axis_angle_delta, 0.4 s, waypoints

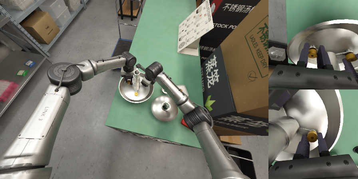R 578 -55 91, 10 16 -98, 86 -51 0, 24. L 594 64 92, -19 0 -98, -1 -100 0, 24. Base. Camera 221 4 716, 43 3 -90, 6 -100 0

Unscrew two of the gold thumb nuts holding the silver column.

right position: 0.3 -0.1 0.0; rotation: 0.00 0.00 1.00 12.5; gripper: 0.0
left position: 0.0 0.4 0.0; rotation: 0.00 0.00 1.00 12.9; gripper: 0.0
base: 0.0 0.0 0.0
